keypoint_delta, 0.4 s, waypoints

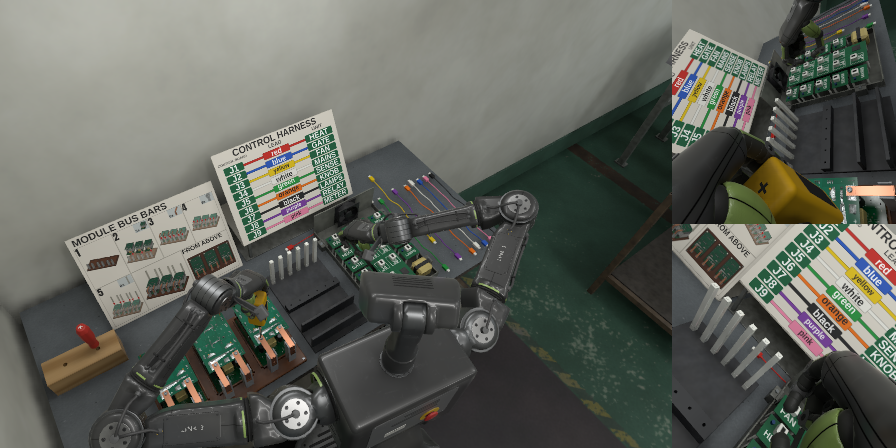R 104 1166 846, -8 100 6, -78 -10 62, 9, tips 17 30 106, 18 64 108, 6 43 74, -10 40 66, -22 39 59. L -143 1056 596, 3 100 0, -42 2 -91, 35, tips 21 -20 125, 22 -72 126, 5 -69 125, -13 -64 122, -27 -66 109. Base. Camera 1339, 4 78 63, 100 -5 0

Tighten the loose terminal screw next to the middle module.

R499500500497500503504501497t500500500i499499500m500500500r500500500l500500499 L499507500508500515493501482t496458483i499527490m500512495l500500500 B500500500
